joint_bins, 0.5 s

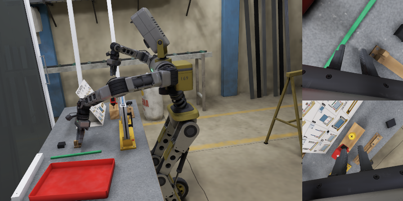R joints 93 84 -67 118 -91 107 72, 363 -403 1064, 20 -14 -97, -64 -77 -3, 24. L joints 92 26 -116 75 80 -60 -102, 580 183 824, 28 10 -95, 39 -92 2, 34. Torso joints 386. Base. Camera 307 1520 1436, -11 -95 -31, -99 14 -8

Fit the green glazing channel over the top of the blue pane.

128 128 128 128 128 128 128 56 112 135 138 100 147 145 19 79 128 128 128 128
